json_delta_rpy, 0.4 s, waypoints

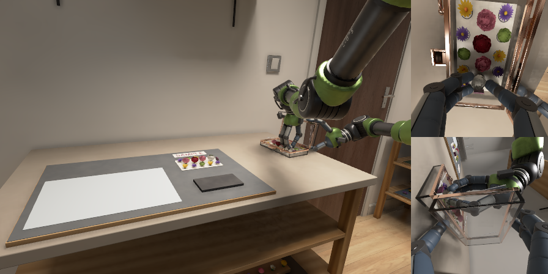R 648 -175 79, 41 91 11, 2 -13 99, 104, tips 0 -61 146, 12 60 147, -12 60 147. L 646 -88 35, 0 0 -100, 14 -99 0, 18, tips 0 18 145, 12 -17 147, -12 -16 146. Base. Camera -140 607 337, 90 -35 -28, -35 -94 4

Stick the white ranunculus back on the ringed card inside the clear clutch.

{"right": {"position": {"x": 0.0, "y": 0.6, "z": 0.2}, "rotation": {"roll": -0.4, "pitch": -0.3, "yaw": 0.0}, "grip": 0.71, "thumb": {"thumb_x": 0.0, "thumb_y": 11.4, "thumb_z": 1.9}, "index": {"index_x": 0.0, "index_y": -10.9, "index_z": 0.6}, "middle": {"middle_x": 0.0, "middle_y": -9.5, "middle_z": 1.1}}, "left": {"position": {"x": -1.0, "y": 8.9, "z": 16.0}, "rotation": {"roll": -0.5, "pitch": -0.2, "yaw": 0.1}, "grip": 0.19, "thumb": {"thumb_x": 0.0, "thumb_y": 4.0, "thumb_z": -0.1}, "index": {"index_x": 0.0, "index_y": -3.6, "index_z": 0.0}, "middle": {"middle_x": 0.0, "middle_y": -3.5, "middle_z": 0.1}}, "base": {"forward": 0.1, "left": 0.1, "turn_left": 0.0}}
